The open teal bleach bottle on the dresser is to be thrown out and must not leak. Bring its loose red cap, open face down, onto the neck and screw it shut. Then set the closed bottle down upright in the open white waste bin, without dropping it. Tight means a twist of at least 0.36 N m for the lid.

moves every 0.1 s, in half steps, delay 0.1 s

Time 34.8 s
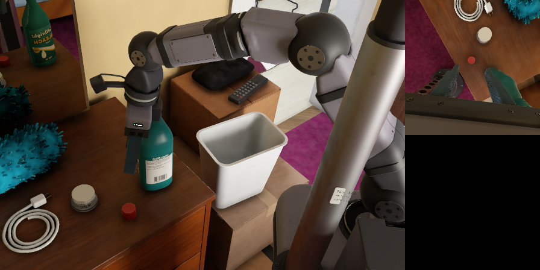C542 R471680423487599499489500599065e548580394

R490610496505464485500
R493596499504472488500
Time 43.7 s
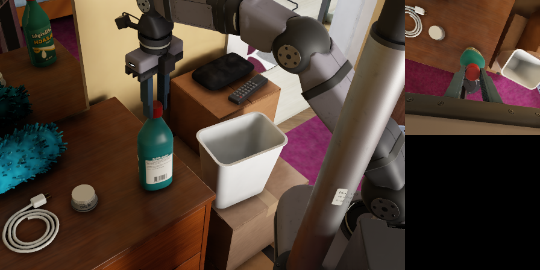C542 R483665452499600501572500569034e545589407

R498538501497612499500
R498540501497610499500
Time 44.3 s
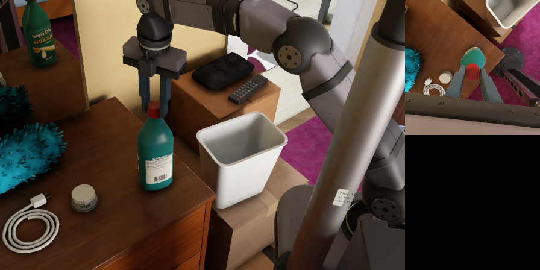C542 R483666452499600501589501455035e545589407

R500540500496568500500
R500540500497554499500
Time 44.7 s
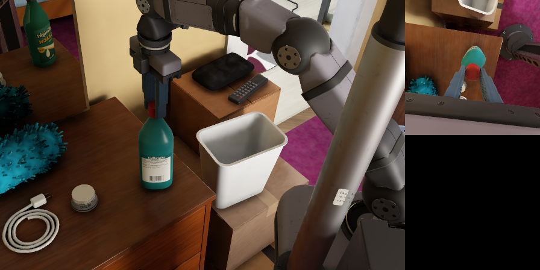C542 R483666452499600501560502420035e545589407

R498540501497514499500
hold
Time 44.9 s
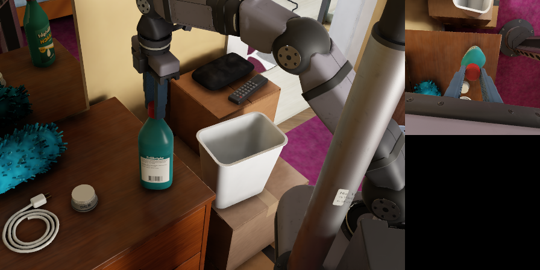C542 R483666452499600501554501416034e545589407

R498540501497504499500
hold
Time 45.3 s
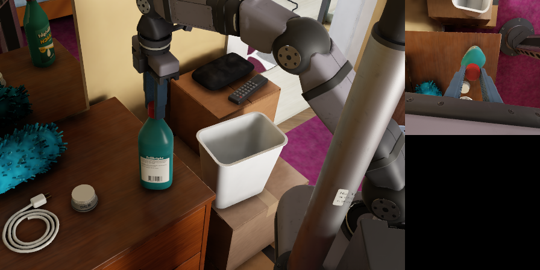C542 R483666452499600501554501416034e545589407

R500510500
R501482502
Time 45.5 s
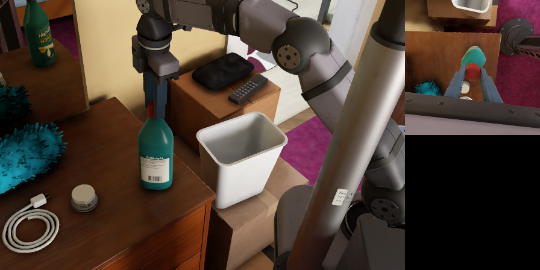C542 R483666452500600501553501415034e545589407

R510456509
R534442529500496500500
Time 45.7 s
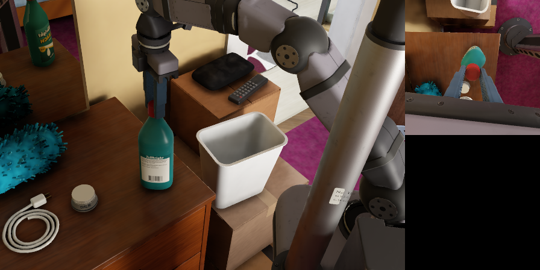C542 R483664452500600500553500415034e545589407

R562454550500492500500
R579472567500492500500
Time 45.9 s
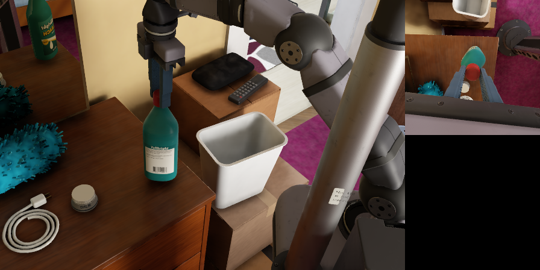C542 R488658456500600500555500416034e547588408

R584490573502490499500
R586498573502490499500
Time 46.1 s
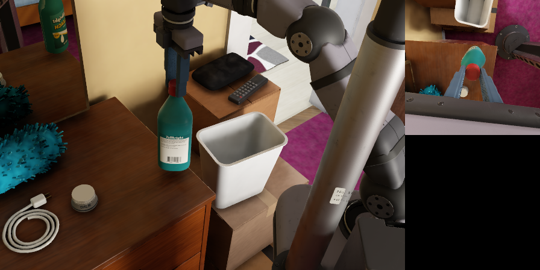C542 R497656464499600500557500418034e552585411

R585498571502490499500
R586498573499490498500
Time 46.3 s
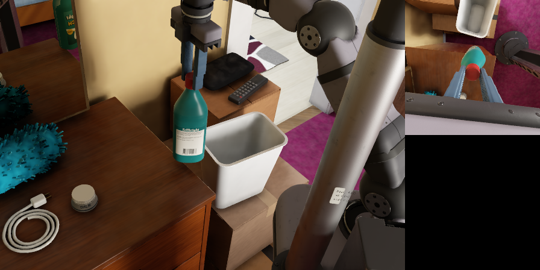C542 R509657473499600500561500421034e558584414

R587500575501490497500
R587502575502490499500
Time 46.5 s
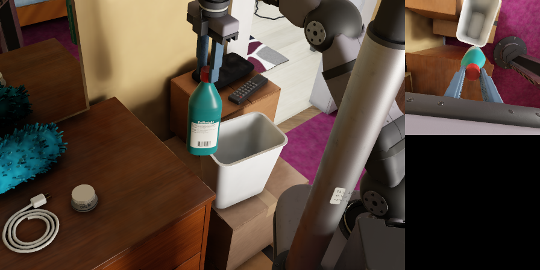C542 R516657479500600499564500423034e560584416

R586500573502490499500
R584498572500490500500
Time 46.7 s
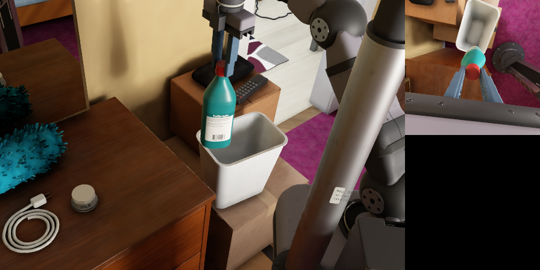C542 R525657487500600500567500425034e563585420

R579500567500492500500
R567500559502494499500
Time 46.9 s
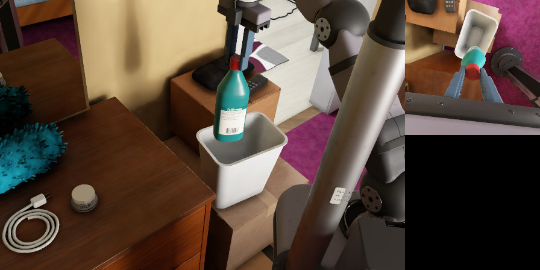C542 R535658495499600499569500428034e567588425

R558498545501494497500
R542496533501494497500
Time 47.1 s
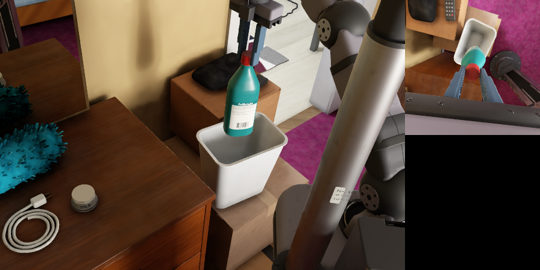C542 R542658501500600500571500430034e569591429

R527498523
R513498510
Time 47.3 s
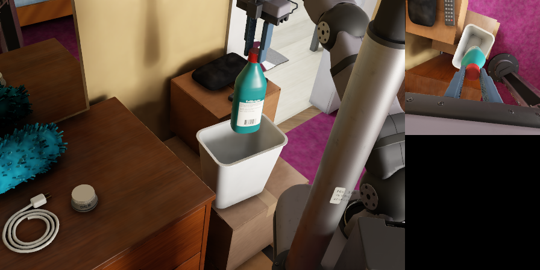C542 R546658505500600500572500431034e571595433

R504496500
hold
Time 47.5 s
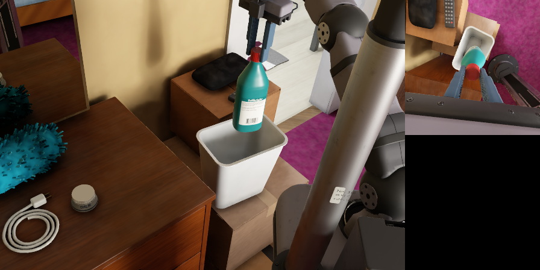C542 R547658505500600500572500431034e571595433

hold
hold
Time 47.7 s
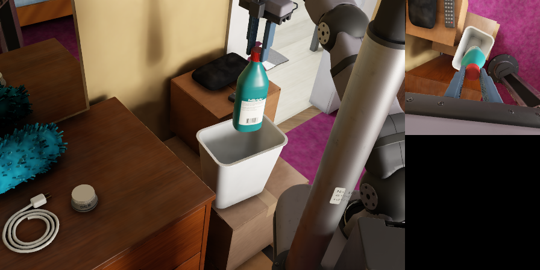C542 R547658505500600500572500431034e571595433

hold
R499512498
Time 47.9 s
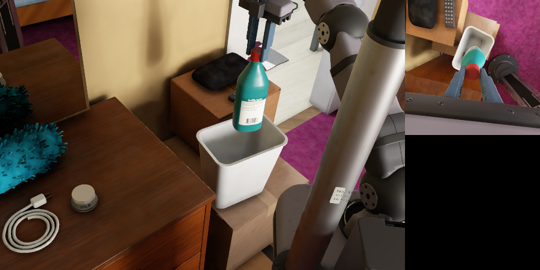C542 R547658505500600500572500431034e571595433

R499532498
R497556497
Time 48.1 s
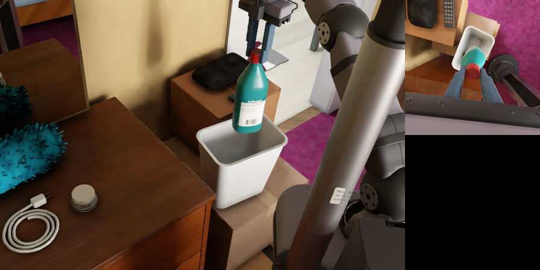C542 R547661505500600500572500431034e571595433

R497574497
R497590497
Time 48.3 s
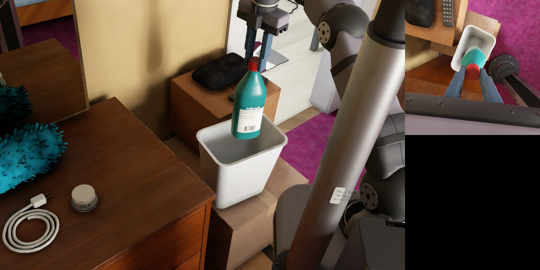C542 R546668505501600500572500431034e571594432

R499600498
R499606498
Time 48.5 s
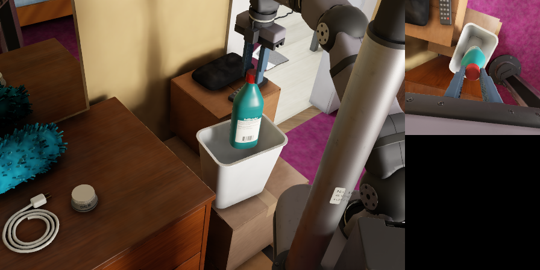C542 R546679504501600500572500431034e571595433

R500604500
R500602500
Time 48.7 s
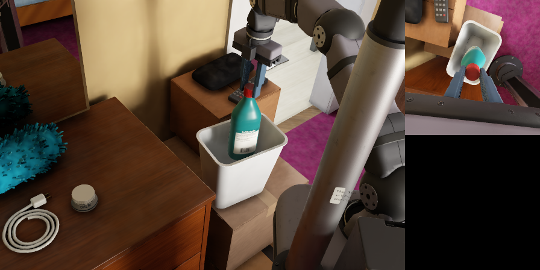C542 R546691504501600500572499431034e570597434

R500604500
R500604500
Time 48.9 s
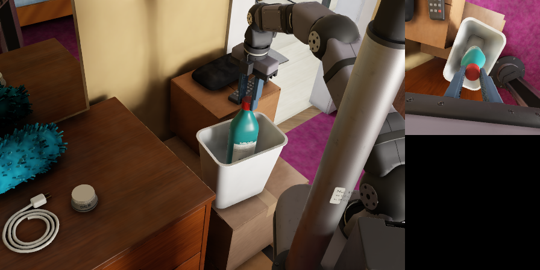C542 R546703504501600500572499431034e569602437

R500600500
R501590502
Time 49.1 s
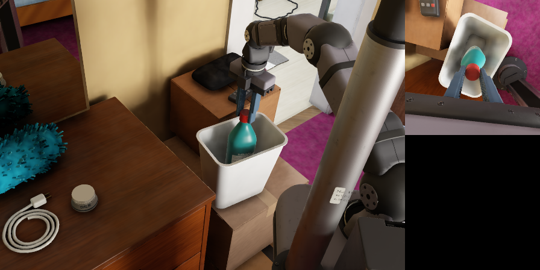C542 R546715504501600500572499431034e568607439

R500578500
R500556500
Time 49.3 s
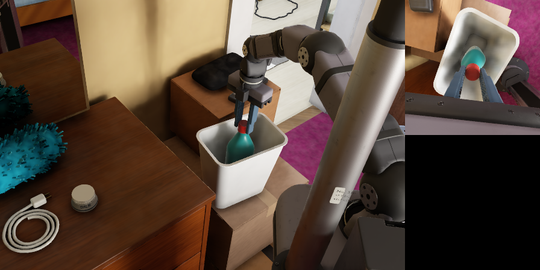C542 R546725504501600500572499431034e568613442

R500538500
R500524500
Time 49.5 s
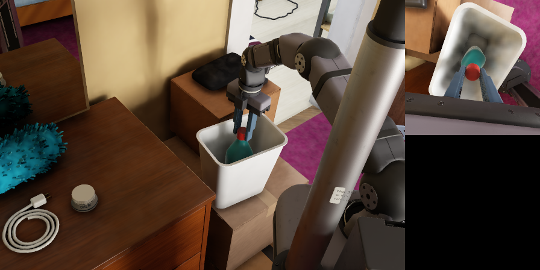C542 R546731504501600500572499431034e567618443

R500520500
R500510500
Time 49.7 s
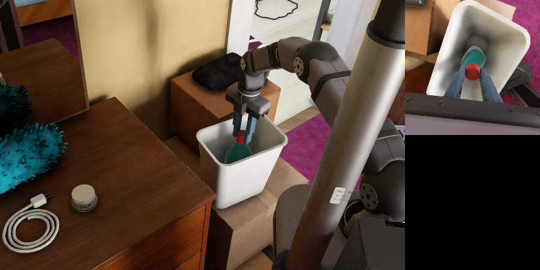C542 R546733504500600500572500431034e567620444

hold
hold
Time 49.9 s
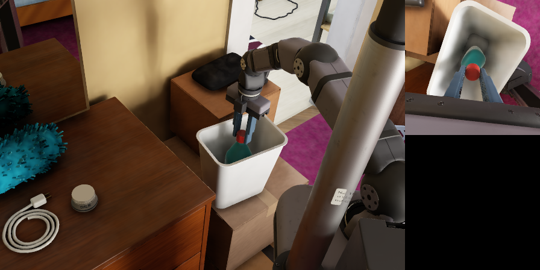C542 R546733504500600500572500431034e567621444

R501504497
R501502497500498500535
